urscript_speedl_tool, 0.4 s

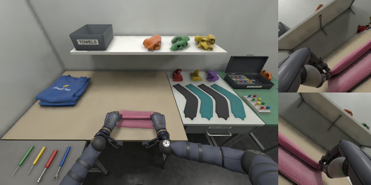R 87 603 407, -11 70 71, -11 -71 69, 0, tips 16 41 125, 22 53 126, 3 49 126, -13 47 122, -27 49 109. L -127 603 413, 20 69 69, -20 72 -66, 0, tips 15 -38 124, 21 -53 126, 2 -48 126, -12 -47 122, -28 -49 109. Base. Head 0 43. Camera 644, 0 68 73, 100 0 0

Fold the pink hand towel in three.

speedl(in_tool([0.005, -0.026, -0.014, 0.00, 0.00, 0.00]), a=5) # right
rq_move(255) # right
set_thumb([0.000, 0.000, 0.000]) # right
set_index([0.000, 0.000, 0.000]) # right
set_middle([0.000, 0.000, 0.000]) # right
set_ring([0.000, 0.000, 0.000]) # right
set_little([0.000, 0.000, 0.000]) # right
speedl(in_tool([0.008, 0.025, -0.013, 0.00, 0.00, 0.00]), a=5) # left
rq_move(255) # left
set_thumb([0.000, 0.000, 0.000]) # left
set_index([0.000, 0.000, 0.000]) # left
set_middle([0.000, 0.000, 0.000]) # left
set_ring([0.000, 0.000, 0.000]) # left
set_little([0.000, 0.000, 0.000]) # left
set_base([0.000, 0.000, 0.000])
set_head([0.00, 0.00])
